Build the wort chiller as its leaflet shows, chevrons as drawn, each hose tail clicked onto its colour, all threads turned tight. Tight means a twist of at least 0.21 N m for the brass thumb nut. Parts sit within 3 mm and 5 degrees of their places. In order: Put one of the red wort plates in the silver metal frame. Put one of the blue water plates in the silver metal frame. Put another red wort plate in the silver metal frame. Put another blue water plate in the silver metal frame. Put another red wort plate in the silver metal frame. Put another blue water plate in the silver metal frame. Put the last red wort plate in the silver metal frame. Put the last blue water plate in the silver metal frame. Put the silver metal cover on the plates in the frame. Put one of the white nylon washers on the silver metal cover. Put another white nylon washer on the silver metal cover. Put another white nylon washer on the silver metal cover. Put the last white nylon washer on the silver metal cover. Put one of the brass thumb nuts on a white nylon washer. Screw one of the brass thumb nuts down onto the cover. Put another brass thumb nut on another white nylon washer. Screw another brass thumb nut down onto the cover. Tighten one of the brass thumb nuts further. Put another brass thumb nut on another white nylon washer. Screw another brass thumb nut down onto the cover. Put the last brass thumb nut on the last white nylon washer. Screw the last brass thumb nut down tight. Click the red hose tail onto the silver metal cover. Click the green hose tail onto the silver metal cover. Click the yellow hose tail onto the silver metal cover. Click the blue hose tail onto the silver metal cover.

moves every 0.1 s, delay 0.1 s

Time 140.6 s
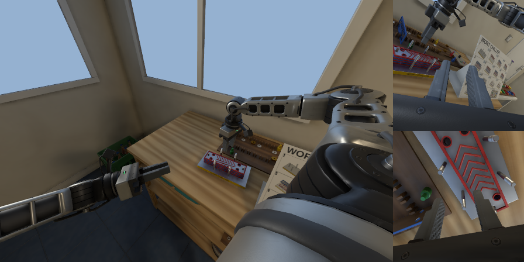C536 R541611368499600500421499439042e593537321 L480584317592500540537464414025e401545241

R518495543500543500500 L500500500525500510500e501496502
R519496543500544500500e483497515 L500500500515500506500
R518496544500544499500e478495517 L500500500507500503500
R517495543501542499500e475497518
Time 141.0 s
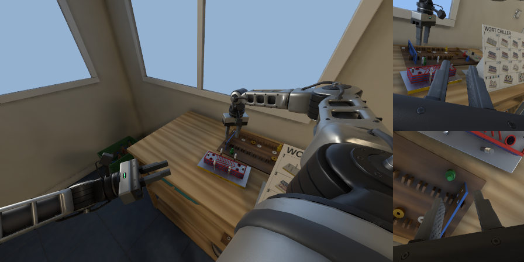C536 R549609387499600499400499500042e587537327 L480584317592500540540499408025e401546241

R516496539501538499500e474501517
R514496534501533499500e472502515
R510498524501523500500e478502512
R506499514501514500500e486501507
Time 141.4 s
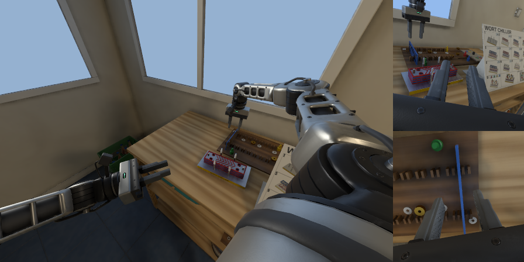C536 R555607402500600499414500551042e575536334 L480584317592500540540500408025e401546240

R504500506500507499500
R502500502500502499500
hold
hold
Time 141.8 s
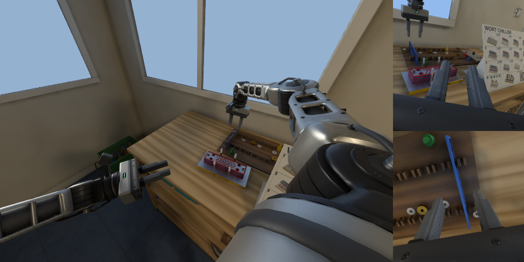C536 R556607405500600499419500558042e571536336 L480584317592500540540500408025e401546240

R500505500501500500483
R500512501
R501522501500499500500
R500529501
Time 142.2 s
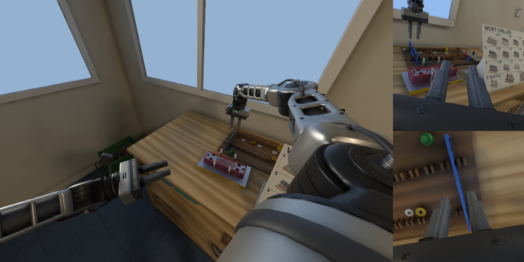C536 R556610405500600500419500558025e571537336 L480584317592500540540500408025e401546241

R500531501
R500528501
R500521501
R500515500
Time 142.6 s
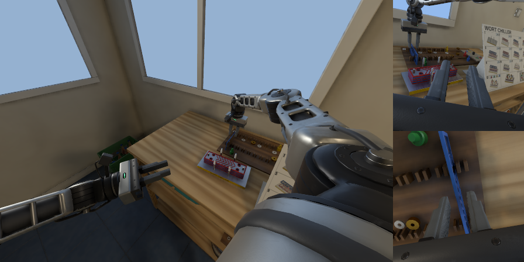C536 R557623405500600500418500558025e566543338 L480584317592500540540500408025e401546241

R500510500
R500506500
hold
R500501500
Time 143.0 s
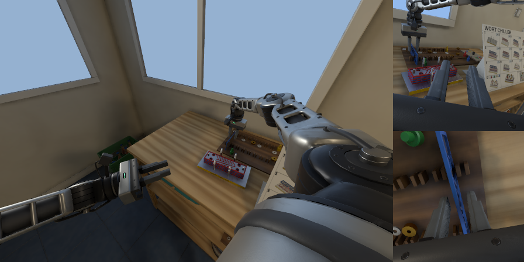C536 R557626405500600500418500558025e563546338 L480584317592500540540500408025e401546241

hold
R500500500
R500500500500500500475
L501500500
R500499500
R500494500
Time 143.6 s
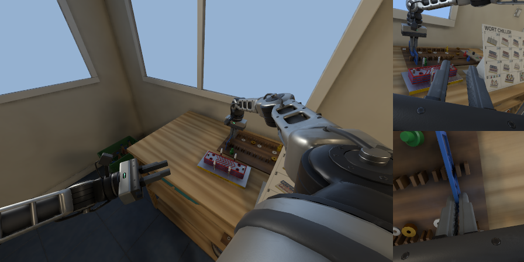C536 R557627405500600500418500558004e563546338 L480584317592500540540500408025e401546241

R500486500 L500500500500500501500
R500473500
R500462499500499500500
R498457494500494500500
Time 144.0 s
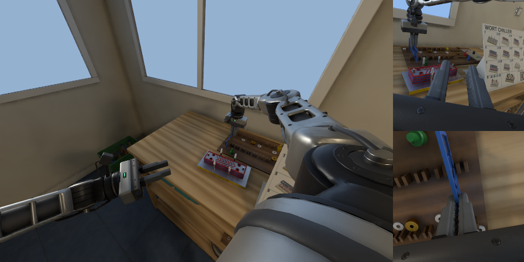C536 R557621405500600500418500557004e566543337 L481584317592501540540500408025e401545241

R496458488500487500500
R492469479500477500500
R489481472500469500500
R488488468499465500500
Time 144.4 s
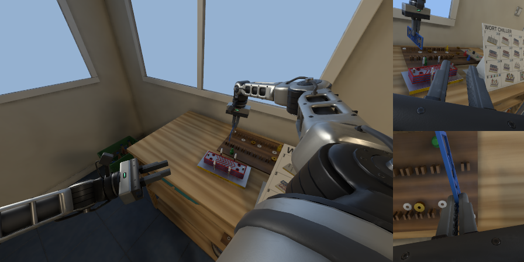C536 R555604400500600501409500541004e577535333 L481584317592501540540500408025e401546241

R488489468499465500500
R488490468499465500500
R488490468499464500500
R487490468500464500500
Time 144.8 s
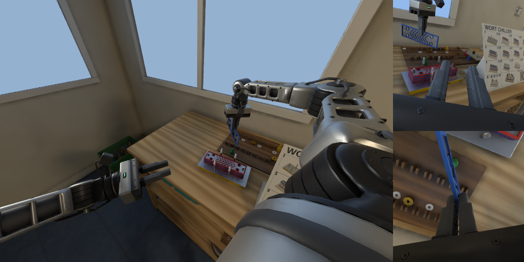C536 R550599387500600501401500490004e588535326 L481584317592501540540500408025e401546241

R487490468500465500500
R488490468499465500500
R488490468499464500500
R488489468499464500500
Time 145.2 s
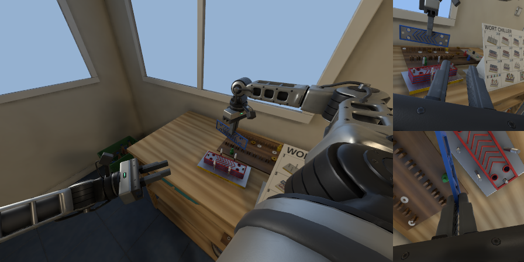C536 R545595375500600501416501446004e594535321 L481584317592501540540500408025e401545241

R488490468499465500500
R488490469500465500500
R488490468500465500500e506504492 L501500500
R488489468499465500500e504504494 L506501502
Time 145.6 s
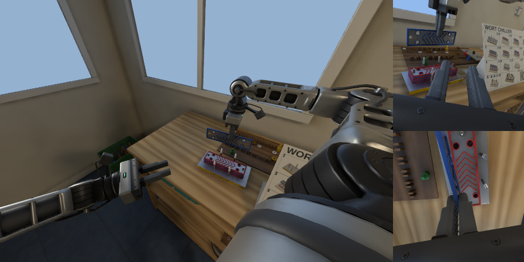C536 R539591359500600501462501408004e597536317 L481584317592501540540500408025e401545241

R488490468499465500500e503503496 L514502506
R488490469499465500500e502500497 L527504512
R488491469499466500500e500500499 L537506516
R487493475500474500500 L540505517
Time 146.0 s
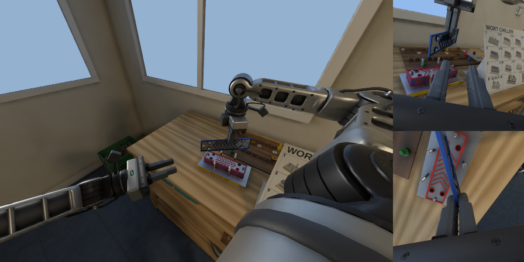C536 R534586346500600501513501401004e599537315 L487584319592501540540500408025e404547244

R486495482500484500500 L536503516
R489497490499492500500 L529501513
R493499495 L522501510
L515501507
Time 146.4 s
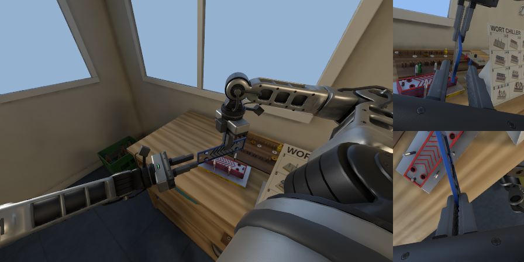C536 R529583337500600500540500408004e597536317 L502586326592500540540500408025e415551252

L509500504500500500475
R499500500
hold
hold
